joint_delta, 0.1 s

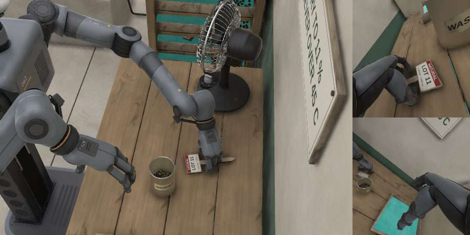R joints 21 93 26 116 94 -98 32, 466 -389 414, 0 0 -100, 100 0 0, 96, tips 17 -13 122, 29 106 124, 6 107 125, -18 107 121. L joints 69 21 -66 60 81 -48 -16, 687 -63 4, 0 -1 -100, -48 88 -1, 24, tips 17 -19 107, 26 -74 109, 6 -44 75, -13 -40 66. Torso joints 634. Camera 700 -872 1242, -9 62 -78, 99 14 -1

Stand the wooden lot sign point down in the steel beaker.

L497495499492500504495501t500500500i500499499m500500500r500500501
